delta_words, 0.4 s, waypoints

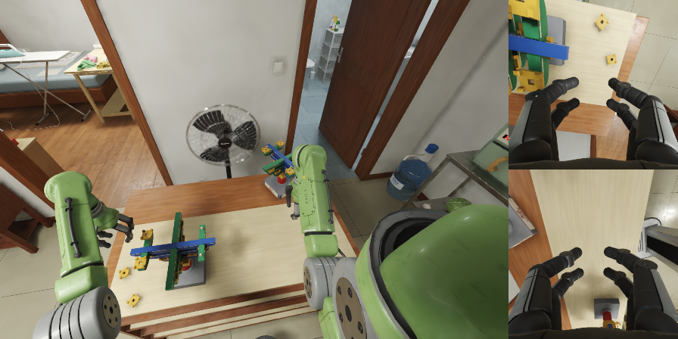R 155 636 432, -1 100 0, 16 0 -99, 32, tips 19 -24 147, 18 24 147, -18 24 147, -18 -24 147. L -452 635 321, 1 100 0, -95 1 -31, 43, tips 19 29 147, 18 -29 147, -18 -30 146, -18 30 146. Base. Head -25 45. Camera 1686, 0 70 71, 100 0 0

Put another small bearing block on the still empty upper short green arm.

R right 0t500500500i500500500m500500500r500499500 L left 61 down 150 near 27 ccw 15 close 4t500498500i500501500m500502500r500498500 B500500500 E500500
